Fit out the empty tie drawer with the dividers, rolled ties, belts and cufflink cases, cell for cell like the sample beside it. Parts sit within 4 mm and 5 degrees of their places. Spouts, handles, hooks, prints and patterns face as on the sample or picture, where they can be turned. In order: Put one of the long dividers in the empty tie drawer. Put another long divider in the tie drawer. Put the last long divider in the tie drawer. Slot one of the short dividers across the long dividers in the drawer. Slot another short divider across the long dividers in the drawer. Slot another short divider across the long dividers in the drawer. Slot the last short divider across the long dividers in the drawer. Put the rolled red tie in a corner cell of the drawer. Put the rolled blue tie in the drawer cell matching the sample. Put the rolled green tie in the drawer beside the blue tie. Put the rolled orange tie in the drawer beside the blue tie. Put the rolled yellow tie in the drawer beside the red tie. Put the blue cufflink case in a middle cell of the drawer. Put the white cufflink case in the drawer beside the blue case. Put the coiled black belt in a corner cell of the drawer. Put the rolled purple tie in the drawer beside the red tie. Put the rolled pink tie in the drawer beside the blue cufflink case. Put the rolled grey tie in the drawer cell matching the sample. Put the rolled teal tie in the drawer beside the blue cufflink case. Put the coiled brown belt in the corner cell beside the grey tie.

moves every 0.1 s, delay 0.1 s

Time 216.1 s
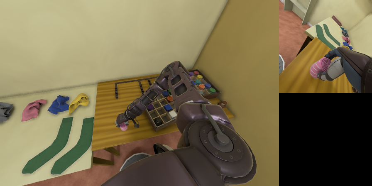C552 R472652307500600500400500490037t513514605i520563606m505563606r492534554l482533548e540565331

R529487512500524500500e552503487
R538496516500531500500r500500501e556508481
R543501519500536500500l500500501
R545502520500538500500
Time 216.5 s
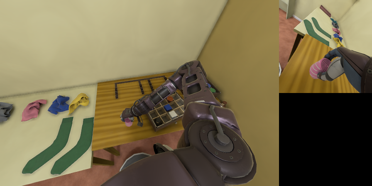C552 R483644311500600500402500521037t513514605i520563606m505563606r492534554l482533548e558565327

R546502521500539499500m500499500
R547503521500540499500
R546503521500540500500
R546503521500540500500e524493483
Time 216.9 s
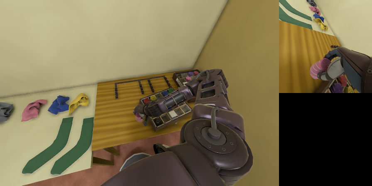C552 R501644320500600499426500567036t513514605i520563606m505563606r492534555l482533549e575567318

R547502521500540499500e519491486
R546502521500539499500
R546503521500539499500
R545503521500539499500
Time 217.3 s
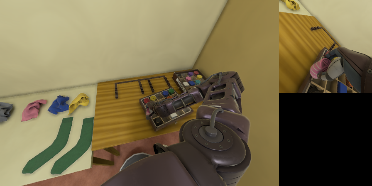C552 R520645328499600499472501596036t513514605i520563606m505563606r492534555l482533549e583565312

R542503519500536499500
R535502517501531499500
R527501513501523499500
R519501508500516499500
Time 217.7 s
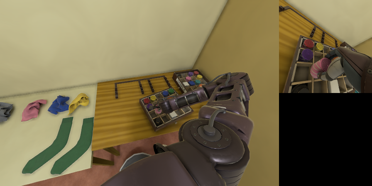C552 R537645336499600500520500598036t513514605i520563606m505563606r492534555l482533549e587563309

R511501505500510500500
R504501502
hold
hold
